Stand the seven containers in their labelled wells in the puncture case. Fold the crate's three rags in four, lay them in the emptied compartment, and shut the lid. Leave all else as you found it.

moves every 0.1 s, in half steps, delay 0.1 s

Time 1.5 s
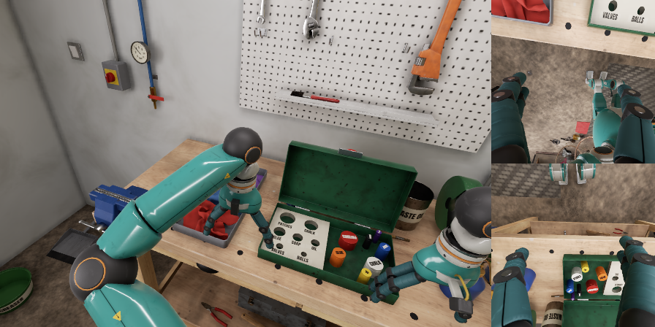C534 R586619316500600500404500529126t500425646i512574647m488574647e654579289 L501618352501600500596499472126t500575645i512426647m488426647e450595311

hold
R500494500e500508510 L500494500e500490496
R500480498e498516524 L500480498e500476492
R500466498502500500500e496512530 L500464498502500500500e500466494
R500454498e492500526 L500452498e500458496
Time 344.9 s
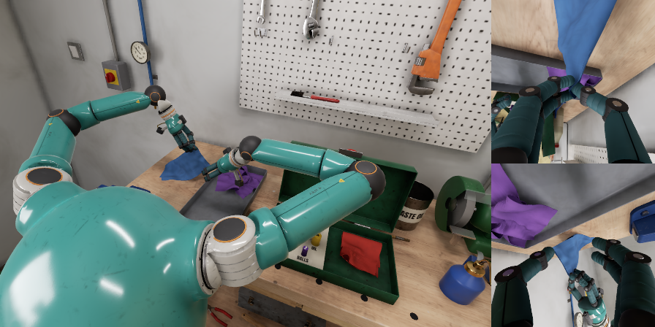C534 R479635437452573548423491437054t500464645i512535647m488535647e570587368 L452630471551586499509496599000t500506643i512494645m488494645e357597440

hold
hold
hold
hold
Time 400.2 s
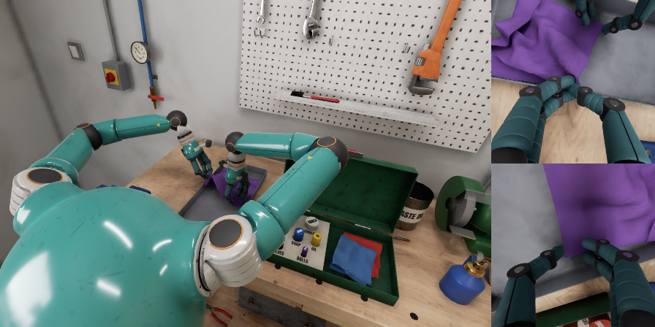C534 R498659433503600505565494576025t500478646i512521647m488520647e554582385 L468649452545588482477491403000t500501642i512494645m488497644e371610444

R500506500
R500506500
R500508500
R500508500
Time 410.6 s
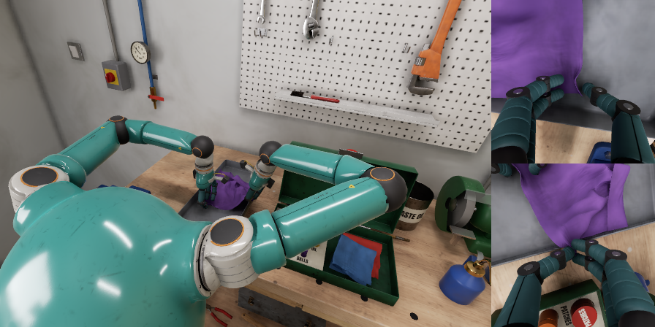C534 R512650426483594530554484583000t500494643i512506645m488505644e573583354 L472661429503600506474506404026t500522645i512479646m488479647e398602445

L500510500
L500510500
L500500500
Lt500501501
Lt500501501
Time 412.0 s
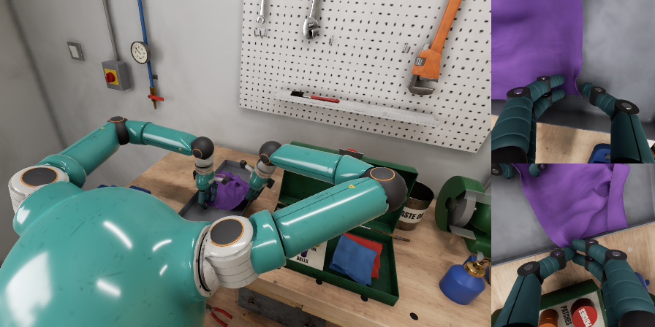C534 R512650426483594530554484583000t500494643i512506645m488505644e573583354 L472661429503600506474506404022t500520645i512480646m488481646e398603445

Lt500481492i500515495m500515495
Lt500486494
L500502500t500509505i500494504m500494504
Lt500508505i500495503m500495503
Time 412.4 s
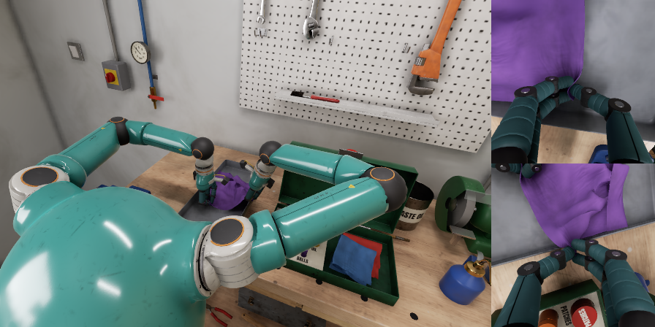C534 R512650426483594530554484583000t500494643i512506645m488505644e573583355 L472662429503600506474506404000t500505640i512492643m488493643e398603445

L500504500t500501502i500500501m500501501
L500506500t500505502i500497501m500496502
Lt500504502i500499501m500497502
L500504502t500501501i500500501m500499501
Lt500495498i500506498m500504499
Lt500489495i500509496m500508497
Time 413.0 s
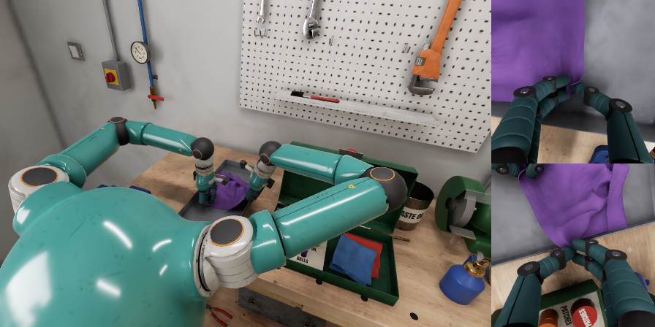C534 R512650426483594530554484583000t500494643i512506645m488505644e573583355 L472662429503600506474507404004t500510644i512488646m488490645e398603445

Lt500490496i500508497
Lt500488494i500510496m500510496
Lt500488494
Lt500489495
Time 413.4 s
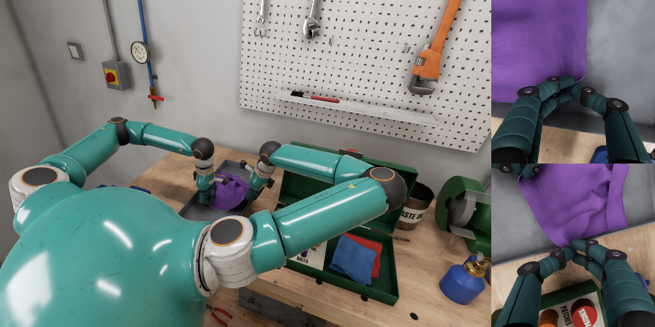C534 R512650426483594530554484583000t500494643i512506645m488505644e573583355 L472662429503600506474507404000t500504641i512494644m488494644e398604445

L500504500t500491496i500507497m500508497
Lt500492497i500506498m500507498
hold
Lt500488494i500510496m500511496
Li500511495m500512495
Lt500487493
L500504502
hold
L500504500i500511495
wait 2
L498500500498500498500
R500498500 L498494500500500496500
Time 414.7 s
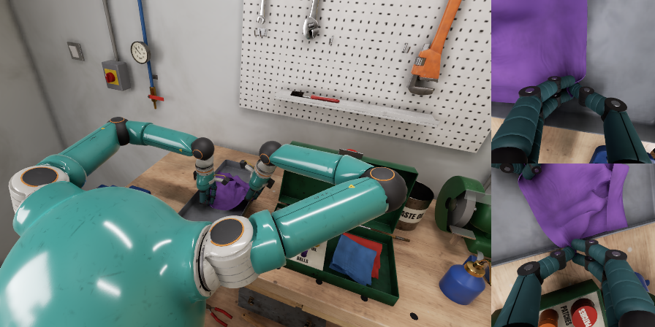C534 R512650426483594530554484583000t500494643i512506645m488505644e573583355 L472662429503600506474507404000t500503642i512495644m488494644e398604445

R500496500 L496482502500500494500m500512495
R500494500 L496470502500500490500
R500490500 L492462506500498486500
R500484500 L490456510502498484500
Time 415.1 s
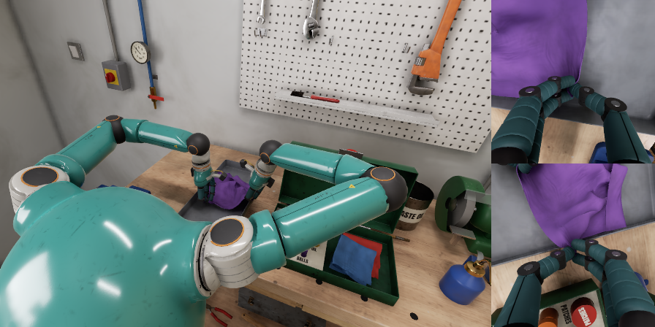C534 R512649426482594530554484583000t500494643i512506645m488505644e573583354 L471657430509599506475508404000t500503642i512495644m488495645e395602445

R500480500 L488452516502500482500
R498476502 L486452518500500482500
R496472502500498500500 L486454520500498484500i500511495
R496468502500492500500 L488454522500498486500
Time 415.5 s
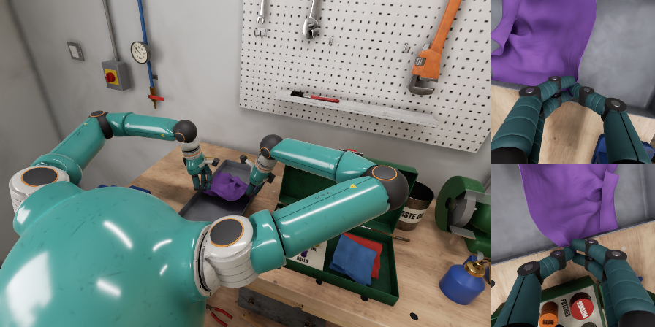C534 R512644426482594530554484583000t500494643i512506645m488505644e573581354 L469647433522597507477512403000t500503642i512495644m488495645e385599445

R496464502498486498500 L490452520500500488500
R496460502498482498500 L492452520500500492500
R494456504498480498500 L492452520500500494500
R494454504500482498500 L492452520502500494500
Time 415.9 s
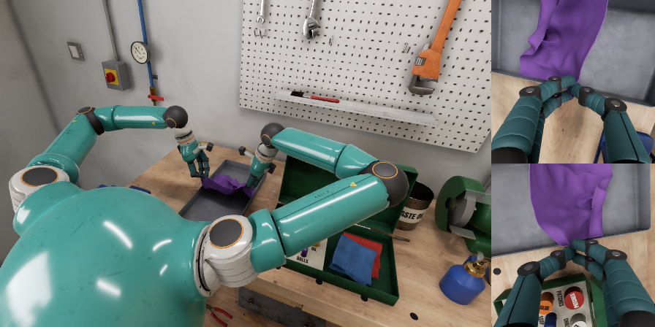C534 R511636426480594527544484588000t500494643i512505645m488505644e572579354 L466636438530595507478514403000t500503642i512495644m488495645e377596445

R492454506500490498500 L490452518
R490452506 L490452518500502500500
R488454506500502500500e490478506 L492452516500506500500
R490452506500506500500 L490450516500506500500
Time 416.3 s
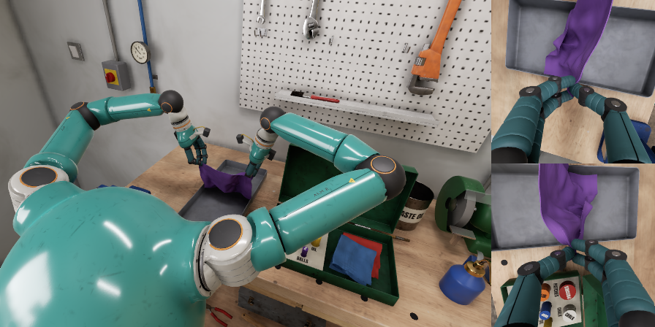C534 R509625427480595525538484591000t500494643i512505645m488505644e571576356 L464625441532594507477515404000t500503642i512495644m488495645e375591444

R490450506498506500500 L488450516500506500500
R488450506500506500500 L490450516
R484452506500506500500 L488452516500504500500
R484452508500506500500 L486452516500506500500e494472492
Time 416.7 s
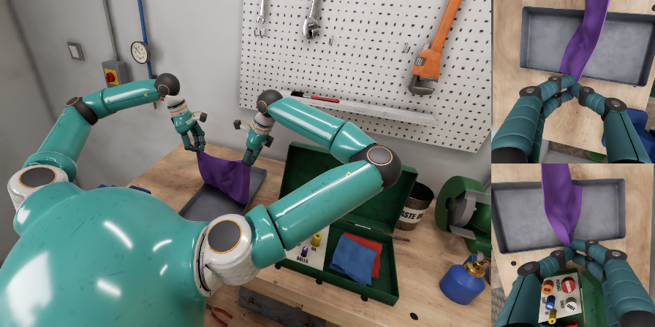C534 R506614428481595526542484589000t500494643i512505645m488505644e568572358 L462614445533594506473515405000t500503642i512495644m488495645e374587443

R480456508 L480456514e490476492
R474456508 L474456514e486480492
R470458510 L470460512
R468458510 L466460512
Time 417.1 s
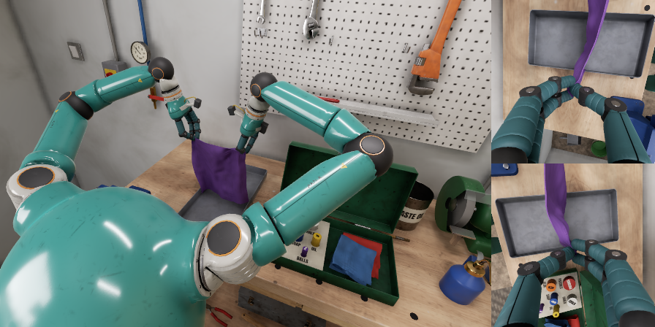C534 R502605430481595526544484588000t500494643i512505645m488505644e564567362 L458606447533594505471515405000t500503642i512495644m488495645e371582441

R466464510 L464464512
R462468512 L462468512
R456474514 L458474514
R454482516e466478526 L452482516500500502500
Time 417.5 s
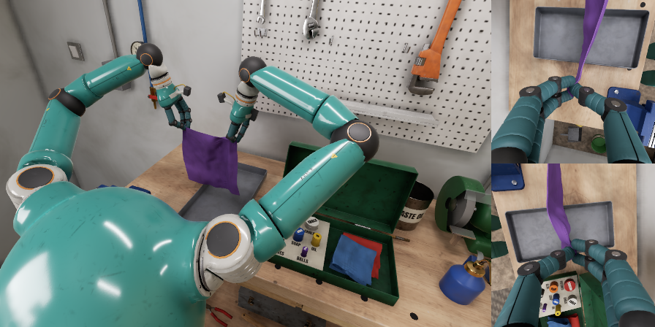C534 R493596433481595526544484588000t500494643i512505645m488505644e558563368 L449597450533594505471515405000t500503642i512495644m488495645e367579439

R452490516500500502500 L452492518
R450494518 L450496518
R450498518 L450500518498500500500
R450500518498500500500 L450502518
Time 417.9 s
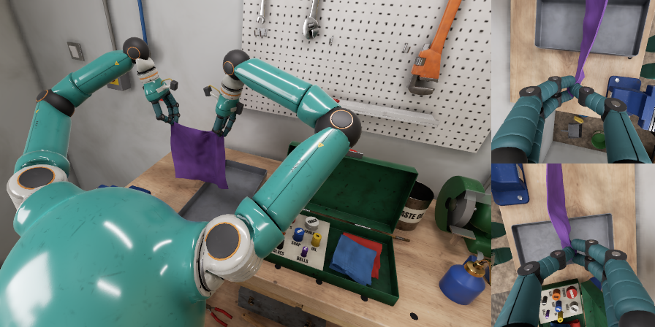C534 R482594436481595526544485588000t500494643i512505645m488505644e551560374 L438595454533594505471515405000t500503642i512495644m488495645e359580437

R452500518 L450502518498502502500
R450500518 L450500518
R450500516500500502500 L450500518
R450500516 L450502516e466500482
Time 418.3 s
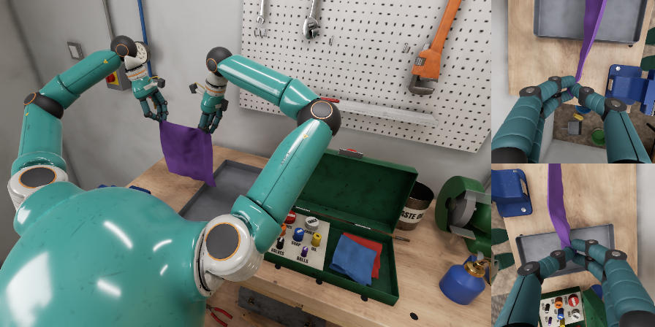C534 R471594440481595525544486589000t500494643i512505645m488505644e542558382 L427595458532595503470513406000t500503642i512495644m488495645e352581434

R450500518 L450502516498500500500e468498480
R450502518498498500500 L450502518
R452508516 L450506518498500502500
R452512516498500502500e460498520 L452512516
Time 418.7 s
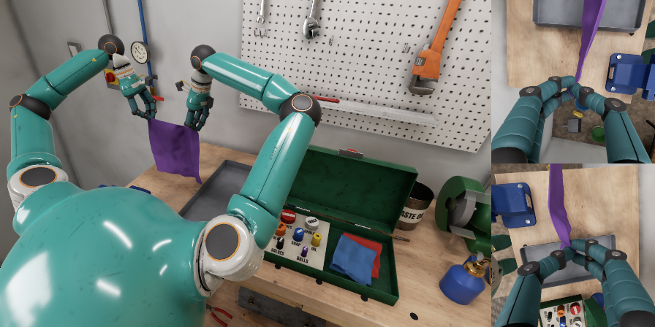C534 R460595444480595523544487589000t500494643i512505645m488505644e533557388 L416595462532595502470512405000t500503642i512495644m488495645e344582430

R458520514498500502500 L458522514498500502500
R464526512498498502500 L464530512496502502500
R474530510496500502500 L474530510
R480526508498500502500 L482524508
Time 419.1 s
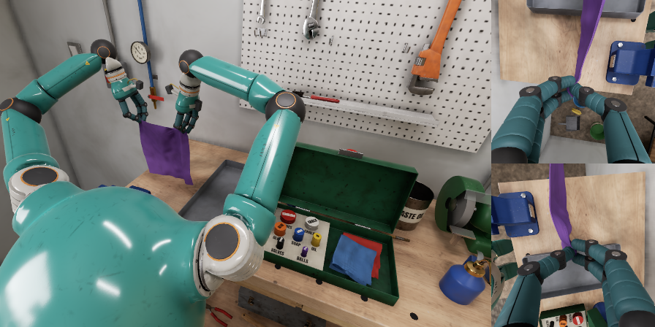C534 R451599447479595521543489590000t500494643i512505645m488505644e525558392 L407601465531595500469510405000t500503642i512495644m488495645e339584427

R488518504 L488518504498500502500
R494510502 L492510500
R496504500498500500500
L500502500
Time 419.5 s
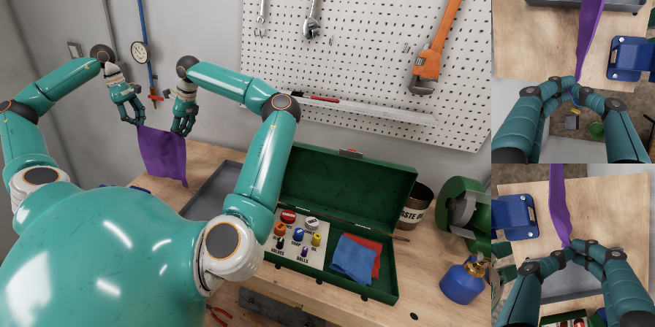C534 R449603448478595521543490590000t500494643i512505645m488505644e523560394 L404604465530595499469509405000t500503642i512495644m488495645e337585425

R500500500
hold
L500500500
hold
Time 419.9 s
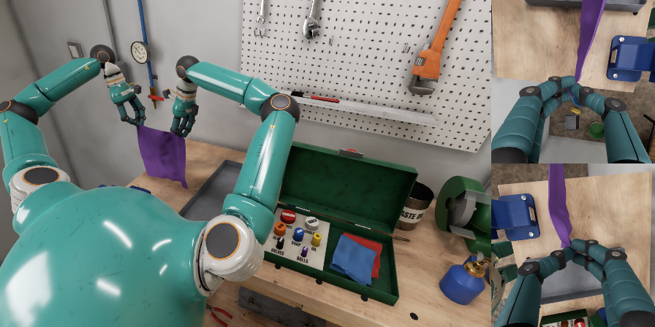C534 R449603448478596520543491590000t500494643i512505645m488505644e523560395 L404604466530595499469509405000t500503642i512495644m488495645e337585425

hold
hold
hold
hold
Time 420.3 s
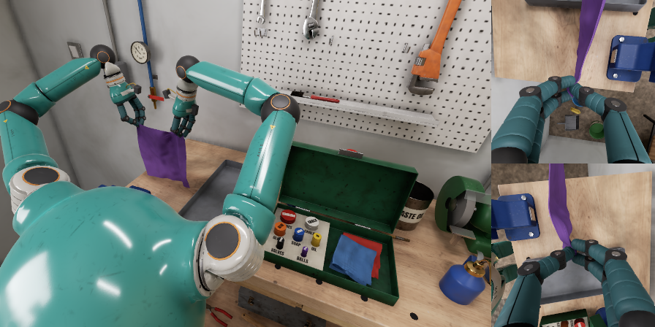C534 R449603448478596520543491590000t500494643i512505645m488505644e523560395 L404604466530595499469509405000t500503642i512495644m488495645e337585425

hold
hold
hold
hold
R500502498 L500502498
